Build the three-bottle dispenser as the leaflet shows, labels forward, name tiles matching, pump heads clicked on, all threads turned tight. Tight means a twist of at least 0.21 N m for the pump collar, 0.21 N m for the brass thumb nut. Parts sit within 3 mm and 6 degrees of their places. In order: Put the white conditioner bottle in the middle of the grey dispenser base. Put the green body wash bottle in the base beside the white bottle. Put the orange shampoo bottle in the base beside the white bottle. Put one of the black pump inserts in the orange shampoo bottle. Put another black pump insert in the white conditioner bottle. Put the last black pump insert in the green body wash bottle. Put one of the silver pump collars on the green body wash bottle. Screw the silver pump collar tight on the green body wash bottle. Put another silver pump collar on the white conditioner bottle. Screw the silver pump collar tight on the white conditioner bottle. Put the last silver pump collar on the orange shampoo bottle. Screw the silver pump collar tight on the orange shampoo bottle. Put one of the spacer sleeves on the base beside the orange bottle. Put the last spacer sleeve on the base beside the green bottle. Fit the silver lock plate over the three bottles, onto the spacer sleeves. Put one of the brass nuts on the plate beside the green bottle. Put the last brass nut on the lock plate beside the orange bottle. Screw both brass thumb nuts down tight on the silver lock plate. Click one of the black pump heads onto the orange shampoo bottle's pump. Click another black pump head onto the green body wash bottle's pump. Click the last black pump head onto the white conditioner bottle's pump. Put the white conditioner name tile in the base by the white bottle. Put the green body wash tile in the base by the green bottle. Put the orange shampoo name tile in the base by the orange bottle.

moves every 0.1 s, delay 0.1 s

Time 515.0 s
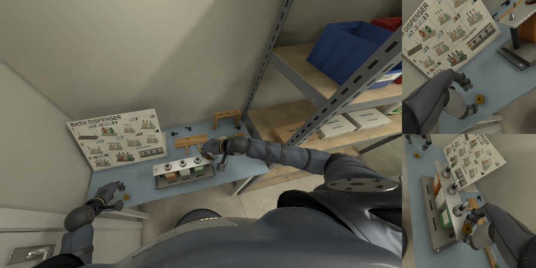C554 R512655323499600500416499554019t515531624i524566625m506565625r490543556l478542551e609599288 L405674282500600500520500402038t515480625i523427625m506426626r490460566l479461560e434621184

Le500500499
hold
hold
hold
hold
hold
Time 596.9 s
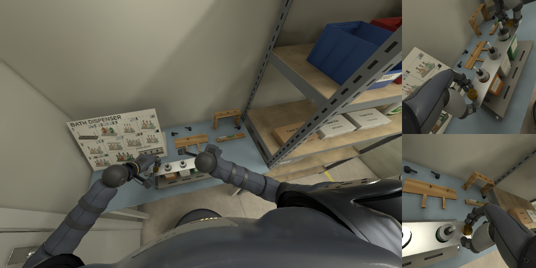C554 R511656322500600500535500593032t515523624i524570625m506571625r490540562l478540556e577626273 L445656308501600500465500406034t515477624i524429626m506429625r490459562l478460556e397616216

R501500499500480500500i500501501r500500502 L503500499500481500500r500500502
R502500499500474500500r500500502 L503500499499475500500r500500502
R502500499500473500500t500504500i500499500m500498500r500500502l501499502 L502499499500473500500t500497500i500503500m500503500r500501503l501501502
R501500500500482501500t500511500i500490500m500489500 L501499500500481501500t500488500i500511500m500511500
R500500500499493501500t501506499i500496499m500498499 Lt501493499i500503499m500503499r500500501
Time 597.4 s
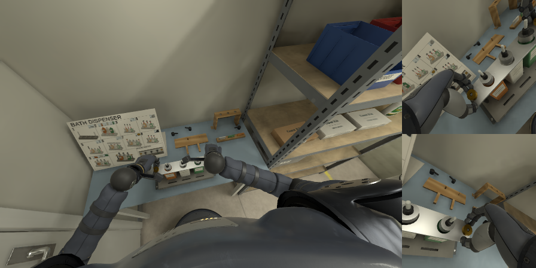C554 R511656322501600500501500600032t515524625i524571626m506571625r490540565l478540558e588621275 L446656308501600500500500400033t515477625i523430626m506430625r490459565l478460558e410623213

Rt500502500i500498500m500499500 L498500500500499500500t501484495i499508497m500507497r500499498l500500498
R499500500500500500500t501507498i499496499m500496499 Lt503476490i498512495m500510494r500500497l501500497
Rt502519494i499490497m500490497r500500498l500501498 L499500500t503472489i498515496m500512495r500500497
Rt504530488i498485495m499485494r500500497l501500497 Li498516495m499512495r500500497l501499497
Rt504531488i498484495m499485494 Lt502474490m499512496r500500497
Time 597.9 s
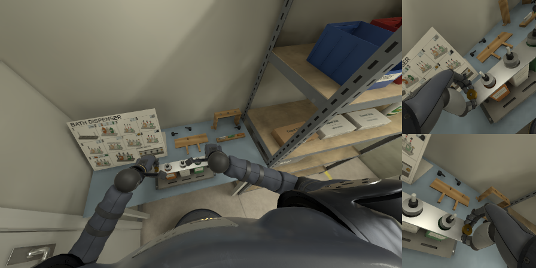C554 R511656322500600500494500600021t515529624i524565625m507565625r490540565l479539559e590620276 L446656308501600500506500400019t516469623i524434625m506435624r490460563l479461557e413624212

R499499500r500500497l501501497 Lt501479492i498513496m500509497l500500498
Rr500500497l501500497 Lt501482494i498511497m500505498r500500497l500500498
Ll500500498
Rr500500497l500500498 Lr500499497l500499498
Lt501479492i497513496m500506498l500499498
